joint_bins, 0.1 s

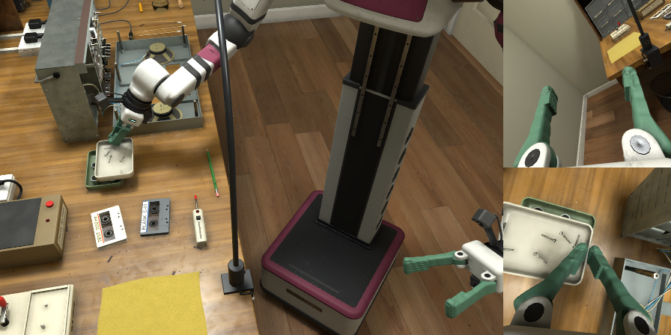R joints 1 26 78 0 -56 -130, 413 -502 805, 40 -39 -83, -70 -71 0, 1. L joints -3 27 64 -45 55 -143, 456 296 931, 78 -62 -7, -59 -70 -40, 100. Torso joints 839. Camera 920 263 1581, -57 -39 -72, -56 83 0

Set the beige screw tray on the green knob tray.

132 130 119 131 133 126 0 128 128 128 128 128 128 255 128
